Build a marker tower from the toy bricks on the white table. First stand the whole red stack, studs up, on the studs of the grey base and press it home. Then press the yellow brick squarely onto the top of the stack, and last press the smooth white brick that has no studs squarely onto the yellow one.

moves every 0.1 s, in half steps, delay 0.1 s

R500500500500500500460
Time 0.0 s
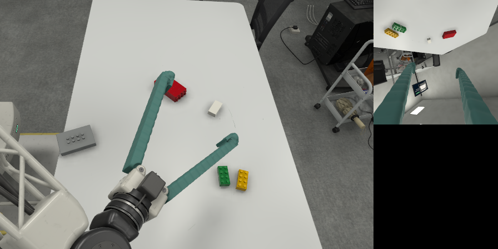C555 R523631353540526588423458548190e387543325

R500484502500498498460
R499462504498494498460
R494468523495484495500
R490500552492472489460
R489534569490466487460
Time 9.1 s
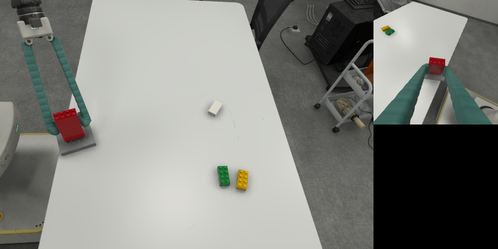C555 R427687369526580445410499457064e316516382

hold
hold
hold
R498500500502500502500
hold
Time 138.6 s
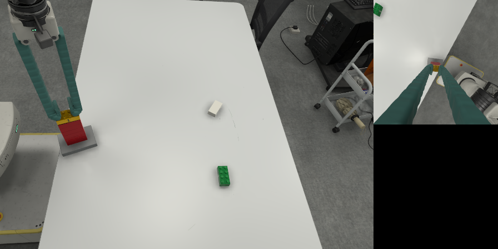C555 R430662367494600499410494457026e314516378

R499536506490500500500
hold
R498536502
R498536502498500502500
hold
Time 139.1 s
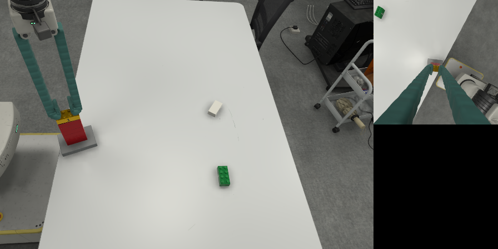C555 R429662367496600496410495457026e312516378

hold
hold
hold
hold
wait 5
R500536502497500505500
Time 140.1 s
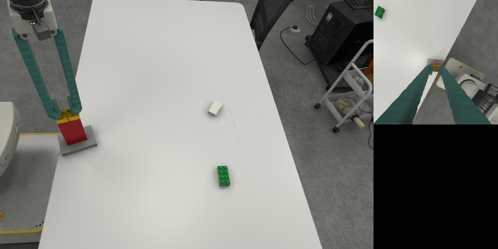C555 R429662367496600496410495457026e312516378

R500534502
R498534502495500507500
hold
hold
hold
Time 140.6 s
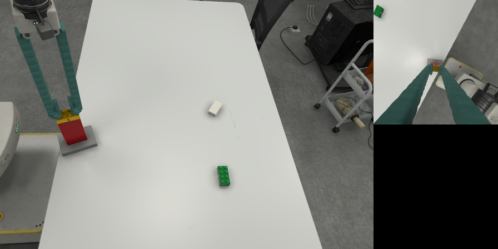C555 R429662368495600495410493457025e313516378

hold
R498534502
hold
hold
hold
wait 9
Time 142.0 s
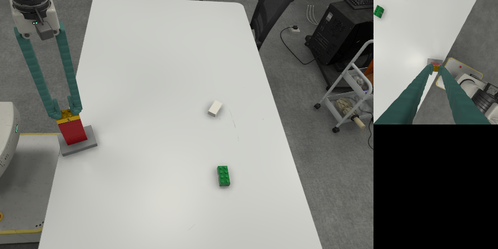C555 R429662368495600496410493457025e313516378

hold
hold
hold
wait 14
R498536502495500507500
R497536505
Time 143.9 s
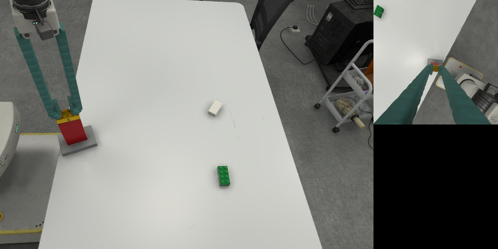C555 R429662368495600495410493457025e314516378

R497536507
R495536507
hold
hold
hold
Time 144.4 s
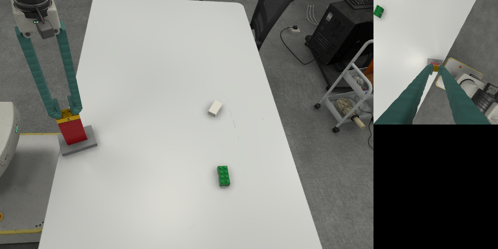C555 R429662368495600495410493457025e313516378

hold
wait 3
R498526502499500506500
R500516498503500506500
R501506494505500505500
R501498494505500505500
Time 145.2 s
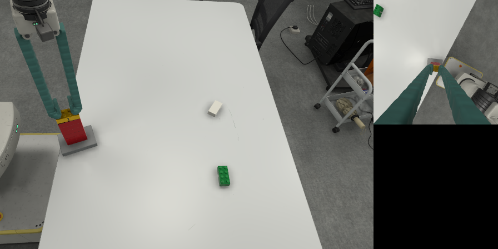C555 R429661368494600498410494457025e314516378

R502496498503500506500
hold
hold
hold
hold
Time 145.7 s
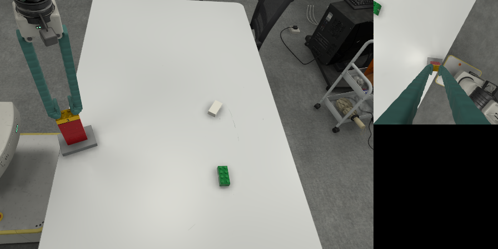C555 R430661367491600500410492457026e317516378

hold
R497502496
hold
hold
hold
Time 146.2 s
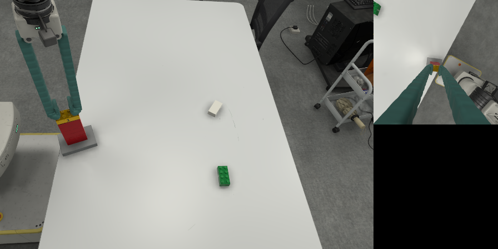C555 R429661367491600500410492457026e317516378

R502502500501500504507
R502500500503500508500
hold
hold
hold
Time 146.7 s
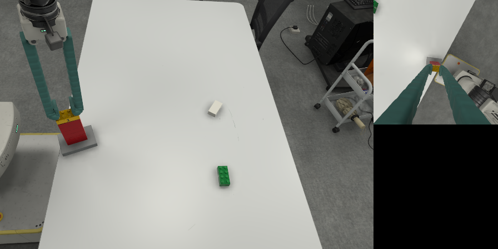C555 R430661367488599501410490457033e321516377

hold
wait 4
R500500502
hold
hold
hold
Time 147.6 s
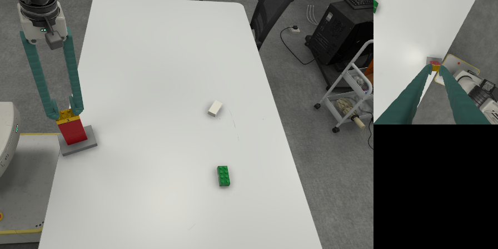C555 R430661367488599501410490457033e320516377

R502506500
R502512500498500502500
R500516500
R498522500499500504500
R498528498499500504500
R498534498497500507500
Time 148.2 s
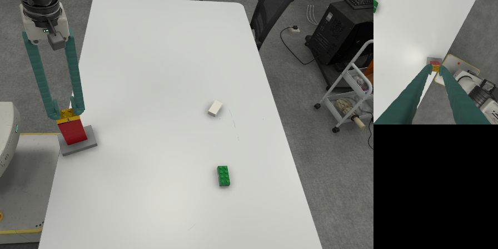C555 R430661367487599501410489457033e322516377

hold
hold
hold
hold
hold
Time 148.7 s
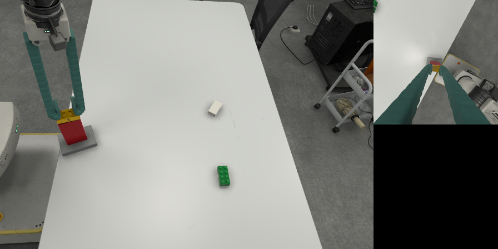C555 R430661367487599501410489457033e322516377

hold
hold
R496534503493498505500
R495536505488498502500
R493536507486498502500
R491538509488500502500
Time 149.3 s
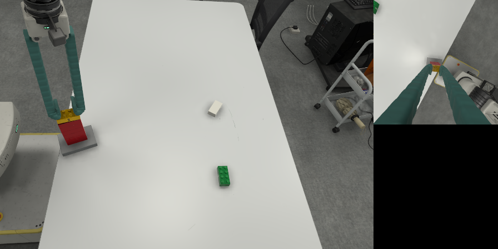C555 R430661368489599496411489457033e320516378

R493538507490500504500
hold
hold
hold
hold
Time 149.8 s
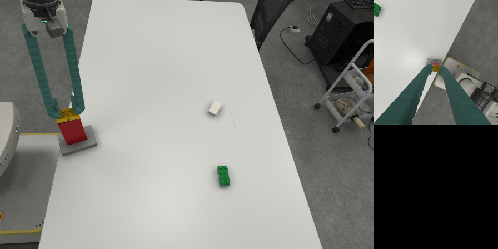C555 R430661368491599493410489457033e318516378

hold
hold
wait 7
R494538503
hold
hold
